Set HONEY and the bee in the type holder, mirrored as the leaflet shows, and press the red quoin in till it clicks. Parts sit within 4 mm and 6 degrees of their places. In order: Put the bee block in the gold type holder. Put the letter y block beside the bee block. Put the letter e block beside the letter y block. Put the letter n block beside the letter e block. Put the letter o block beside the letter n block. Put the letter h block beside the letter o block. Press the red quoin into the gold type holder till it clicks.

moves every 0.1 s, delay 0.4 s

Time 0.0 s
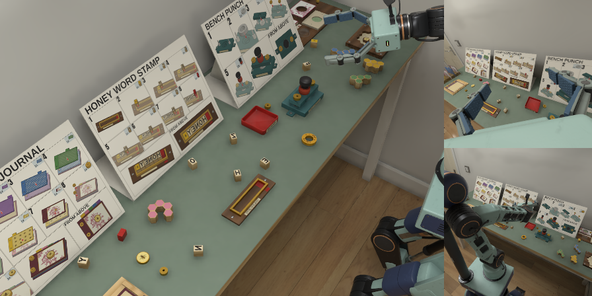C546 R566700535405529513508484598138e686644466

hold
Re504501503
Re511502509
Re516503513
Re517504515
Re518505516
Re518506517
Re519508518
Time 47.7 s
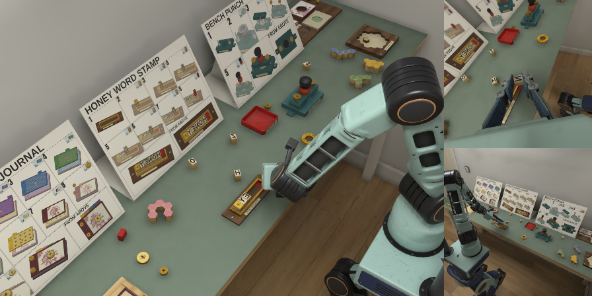C546 R538771487498567574600500503022e583648424

B496471500
B496473501
B496476501
B497478500
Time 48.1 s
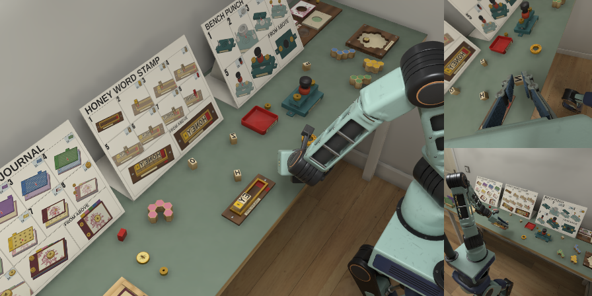C546 R549771499498567574600500503022e594648435

B497480500
B497483500
B498486500
B499489500
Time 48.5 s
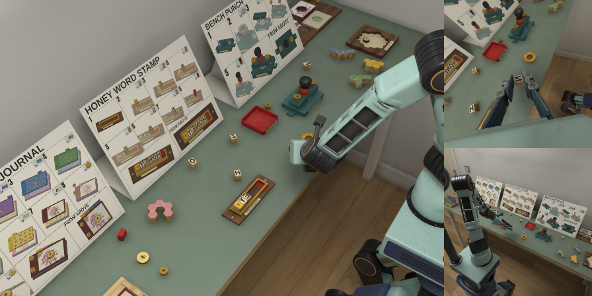C546 R557771507498567574600500503022e602648444

B499492500
B499495500
hold
hold
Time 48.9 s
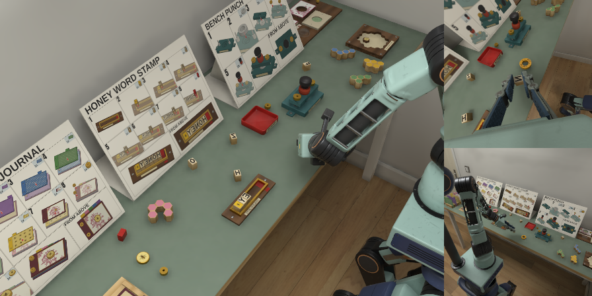C546 R562771513498567574600500503022e607648449

hold
hold
R494500502499498500500
R487499504498495500500
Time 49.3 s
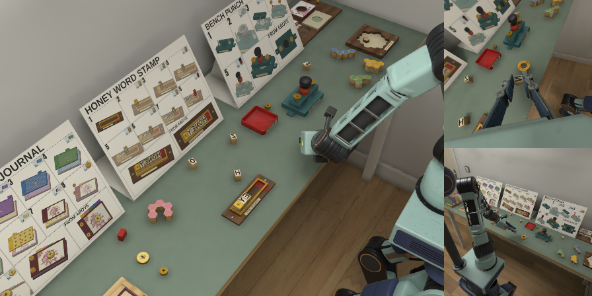C546 R564771514498567574600500503022e609648451

R476499507497491500500
R464498510496486500500
R452498512495479499500
R444498511495473499500
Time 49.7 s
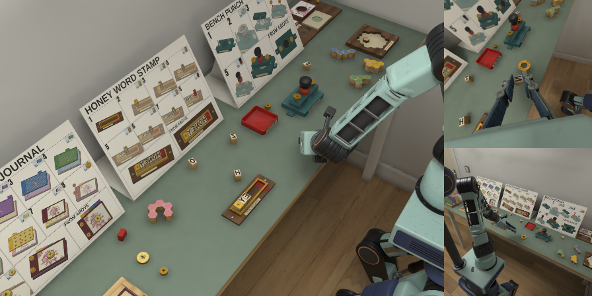C546 R563771515497568573600500504022e609648451

R443497508496470499500
R446497505496469499500
R452497501497469499500
R457497497498470499500
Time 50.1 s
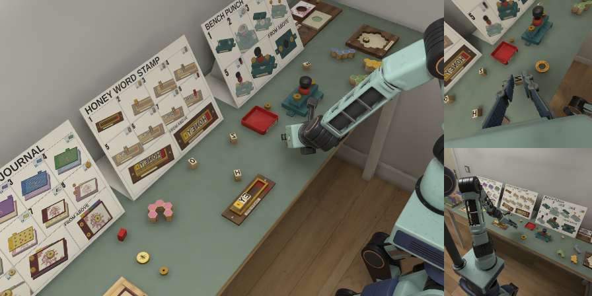C546 R548770519484572567597499524022e607648455

R467498494499474499500e498501521
R477498493499478500500e506498534
R480496493499480500500e510498540
R483497491500481500500e511500541
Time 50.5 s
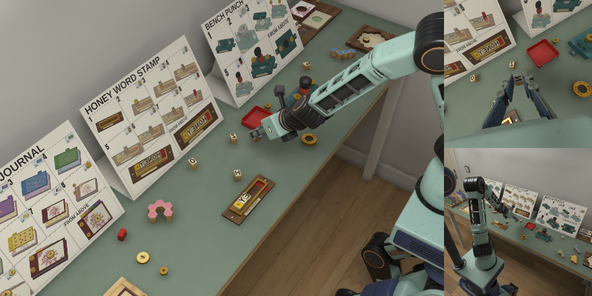C546 R524770521459577550577500564022e604649460

R485497490500482501500
R486497489500481501500
R488498487499480501500
R490499485499478501500
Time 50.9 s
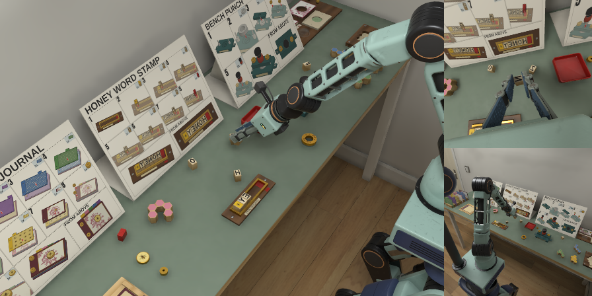C546 R513770518446578532550499587022e604650472

R492498483500477502500
R495499479499474503500
R499499475499471503500
R505500473499469504500
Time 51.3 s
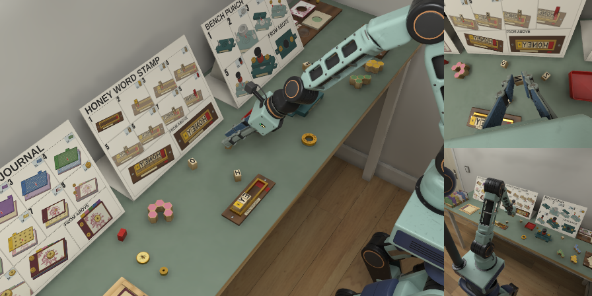C546 R507769513439578515524499597022e609651488

R511501471498470504500
R517503472497470504500e519527542
R523506473497470503500e516528538
R525509476497474503500
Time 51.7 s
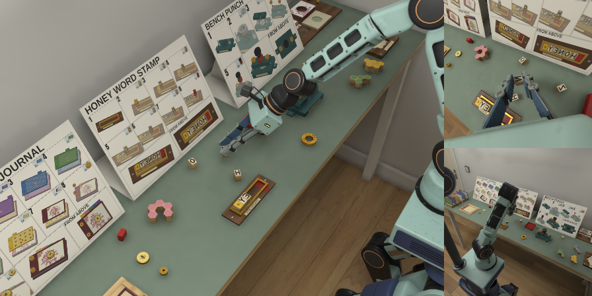C546 R505768505435576491485499599022e616656507

R525510479497477502500
R523510484497481501500
R519508489498485501500
R514506492499490501500
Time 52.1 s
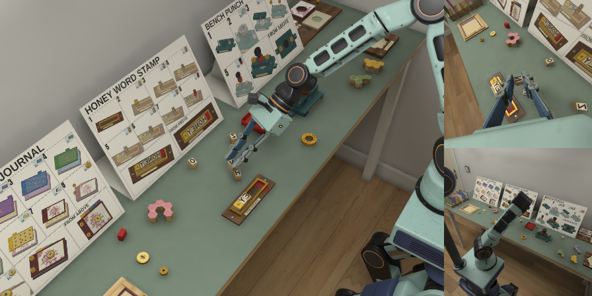C546 R512769493442571461443499582022e624667523

R509504495499494500500
hold
R501501500500499499500
hold
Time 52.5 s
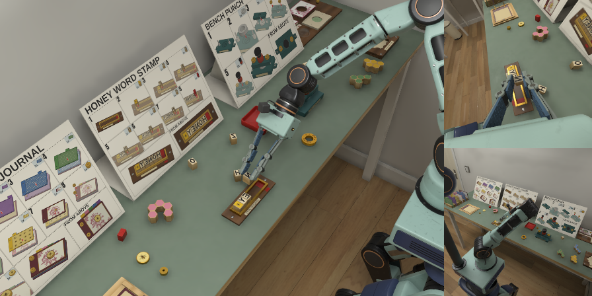C546 R521772486453568443422499563022e627675532

hold
R500501499
R499503498
R499505498501499499500
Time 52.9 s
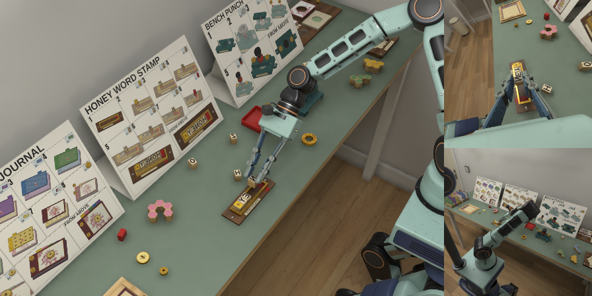C546 R524773485457568440419500558022e627676533

R499505498
R498505498501500499500
R499505498
R499505498
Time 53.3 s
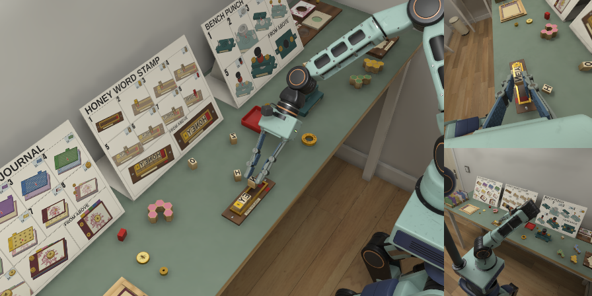C546 R524774484457568440419500558022e626676533

R499505498
R499506498
R499506498
R499505498
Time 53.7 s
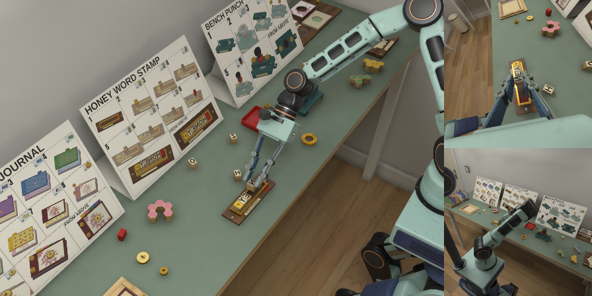C546 R523776483458569441418500558022e624676532

R499505499
R499505499
R498505499
R498505498
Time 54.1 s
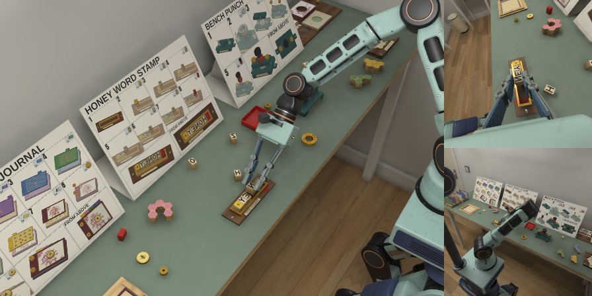C546 R523779483458569441418500558022e622678533

R499505498
R499506498
R498505498
R498505498
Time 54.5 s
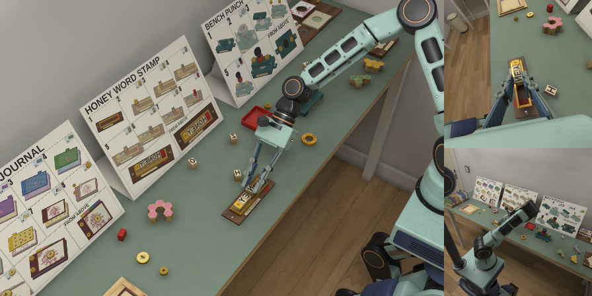C546 R522781482458569441418500558022e621679534

R499504499
R500500500
hold
hold
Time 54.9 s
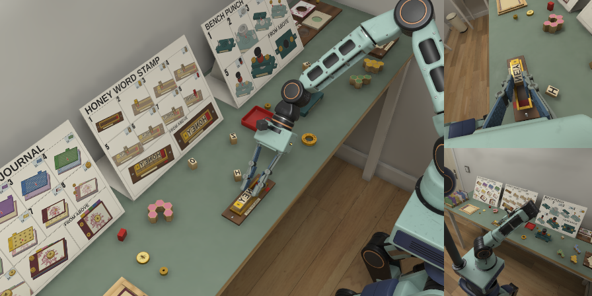C546 R522783481458569441419500558022e619681534

hold
hold
hold
R499500500500500500517
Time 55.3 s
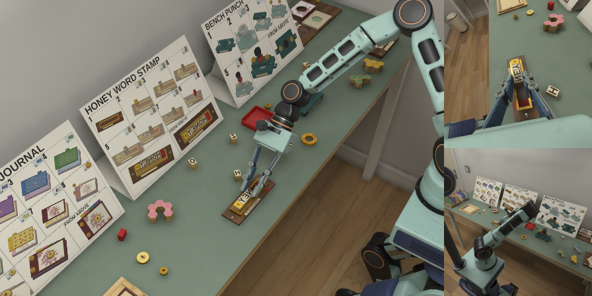C546 R521784481458569441419500558022e619681534

hold
hold
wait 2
R500497500
R500491500
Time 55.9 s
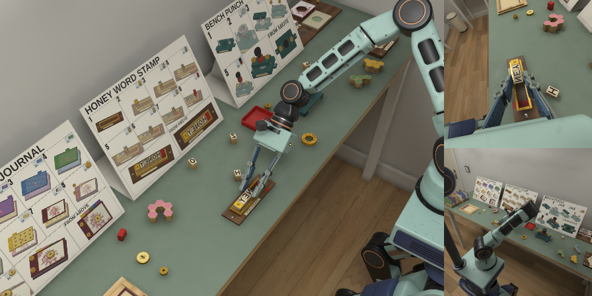C546 R521784481458569441418500558033e619681534

R499482502
R496474506500501500500
R491476514499503500500
R486486521498504501500
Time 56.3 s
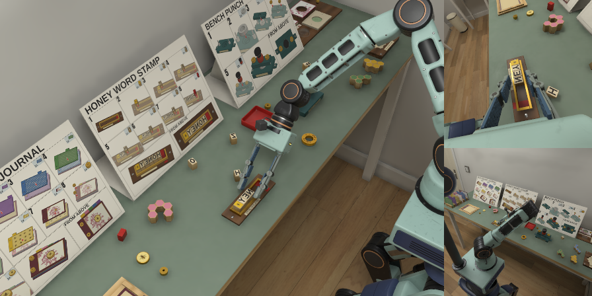C546 R521783481458569441418500558040e619680534

R480494531498506502500
R475498540498509502500
R471500546498510503500e496519513
R469500547497510503500e495522514
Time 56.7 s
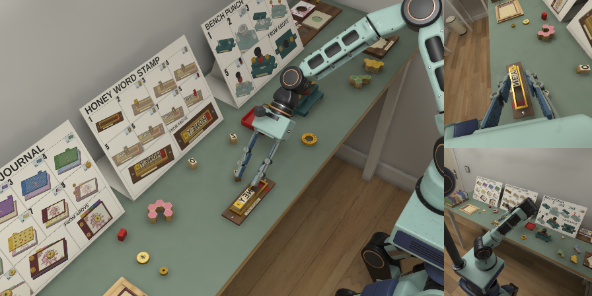C546 R519773485457569442420500560039e622675531

R472500545498510503500e494519510
R475500539499509503500e494516507
R479500532499508502500
R484500525499506502500
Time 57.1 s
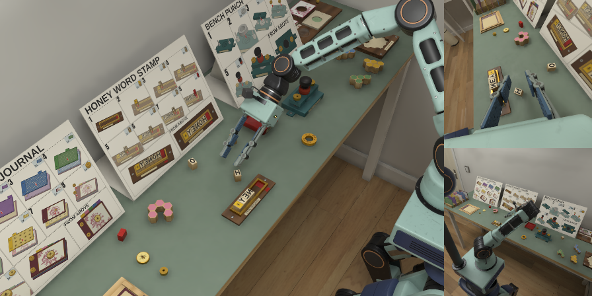C546 R507772503447565446428500570039e620680534

R489500518499504502500
R493499511500503501500
R496499505
hold
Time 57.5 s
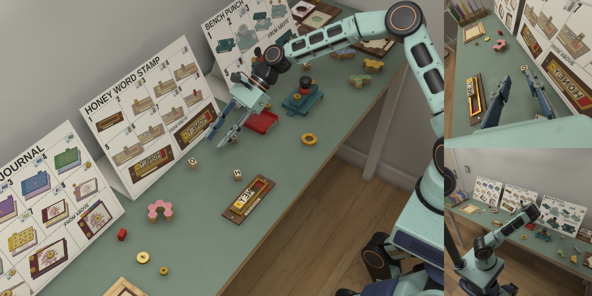C546 R497772519439562451437501578039e617688538

hold
hold
R498503497
R495507494
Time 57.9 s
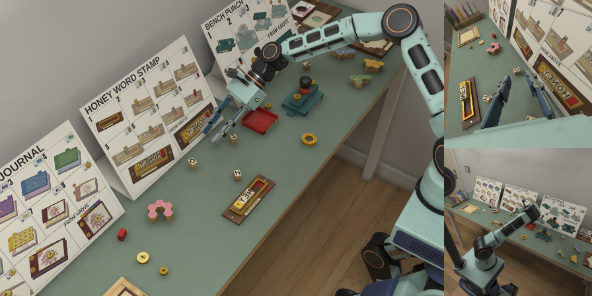C546 R494772523437561452440500580039e615690538

R490513488500499500500
R485517484500498500500
R481519483
R482519484
R484516487
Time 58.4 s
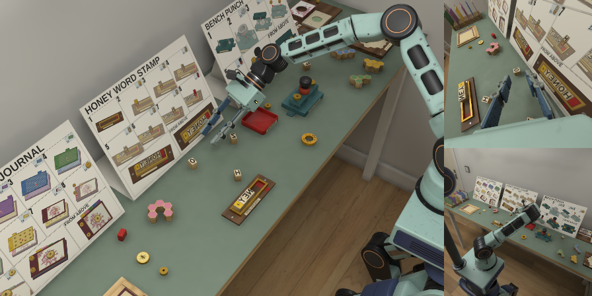C546 R493774522437561453440500580039e615691538

R488512490
R492508494
R495504496
R498502499
